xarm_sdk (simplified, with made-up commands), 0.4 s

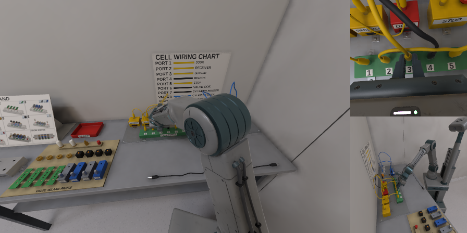R 525 399 70, 55 20 -81, 33 -94 0, 13. Base. Head 14 37. Camera 8 172 579, 77 20 -61, 25 -97 0
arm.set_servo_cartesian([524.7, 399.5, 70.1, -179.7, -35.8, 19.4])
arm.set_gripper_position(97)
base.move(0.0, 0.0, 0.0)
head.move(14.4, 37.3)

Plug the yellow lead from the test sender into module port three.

arm.set_servo_cartesian([524.4, 399.5, 58.4, -179.7, -35.8, 19.4])
arm.set_gripper_position(1)
base.move(-0.1, 0.0, 0.0)
head.move(14.4, 37.4)
